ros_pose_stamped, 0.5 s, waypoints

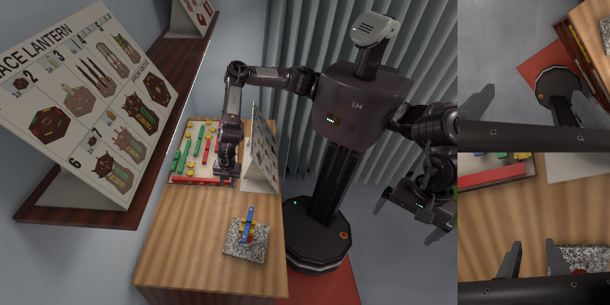R 516 -266 958, 0 -1 -100, -55 83 -1, 33. L 458 306 1233, 0 1 -100, 0 -100 -1, 110. Base. Camera 981 235 1806, -50 -52 -69, -70 71 -3
right_pose: {position: {x: 0.5158, y: -0.2662, z: 0.9576}, orientation: {x: -0.288, y: 0.958, z: -0.003, w: 0.001}}
right_gripper: {position: 0.0335}
left_pose: {position: {x: 0.4582, y: 0.3062, z: 1.2334}, orientation: {x: -1.000, y: -0.001, z: -0.001, w: 0.003}}
left_gripper: {position: 0.1100}
base: {forward: 0.0000, left: 0.0000, turn_left: 0.000}

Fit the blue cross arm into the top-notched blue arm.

right_pose: {position: {x: 0.4213, y: -0.4356, z: 0.8920}, orientation: {x: -0.328, y: 0.945, z: -0.001, w: -0.001}}
right_gripper: {position: 0.0305}
left_pose: {position: {x: 0.4579, y: 0.3053, z: 1.2337}, orientation: {x: -1.000, y: -0.001, z: -0.002, w: 0.003}}
base: {forward: 0.0000, left: -0.0001, turn_left: 0.000}
